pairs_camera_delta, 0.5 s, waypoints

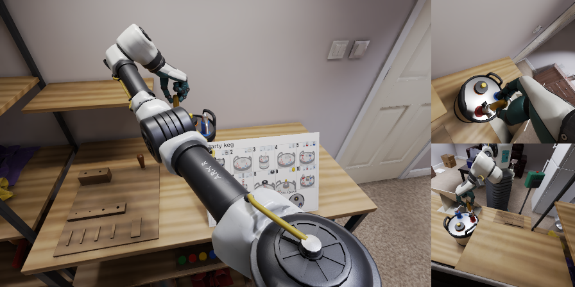R -143 -159 742, -3 79 61, 81 -33 47, 16, tips 15 31 124, 24 61 125, 7 63 125, -10 43 56, -22 42 51. Base. Head -56 38. Camera 700, 2 -78 -63

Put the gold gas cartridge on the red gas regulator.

position x=+1 y=+1 z=+0 rotation rx=+0.9 ry=-26.4 rz=-20.6 grip=+5 thumb thumb_x=+0 thumb_y=-3 thumb_z=+0 index index_x=+0 index_y=+2 index_z=+0 middle middle_x=+0 middle_y=+3 middle_z=+0 ring ring_x=+0 ring_y=+0 ring_z=+0 little little_x=+0 little_y=+0 little_z=+0 | base forward=+0 left=+0 turn_left=+0.0
